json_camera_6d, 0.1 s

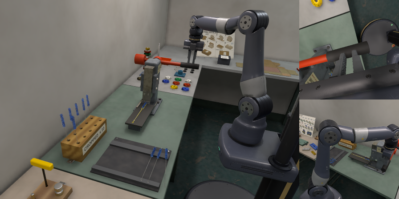R 248 -228 1294, -7 88 46, 95 19 -23, 17. Base. Camera 660, 6 -89 -46
{"arm": {"position": [0.248, -0.228, 1.294], "rotation": [0.292, -0.427, 0.856, 0.954, 0.194, -0.228], "gripper": 0.017}, "base": [0.000, 0.000, 0.000]}

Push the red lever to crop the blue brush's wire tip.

{"arm": {"position": [0.247, -0.193, 1.312], "rotation": [0.292, -0.428, 0.855, 0.954, 0.191, -0.230], "gripper": 0.018}, "base": [0.000, 0.000, 0.000]}
